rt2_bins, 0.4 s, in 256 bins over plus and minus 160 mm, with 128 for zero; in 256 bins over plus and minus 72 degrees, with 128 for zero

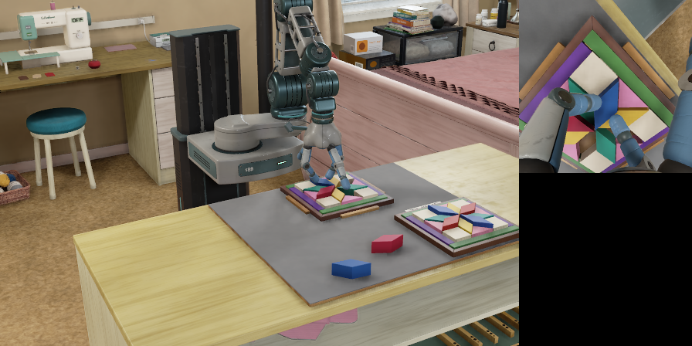R 372 119 63, 0 0 -100, 1 100 0, 22, tips 0 -21 158, 124 0 138, 0 20 158, -124 0 138. Base. Camera 1927 -815 825, -83 40 -38, 44 90 -3

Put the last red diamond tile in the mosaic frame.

0 164 124 134 128 128 112 220 128 128 128 128 128 128 128 128 128 128 128 128 128 128 128
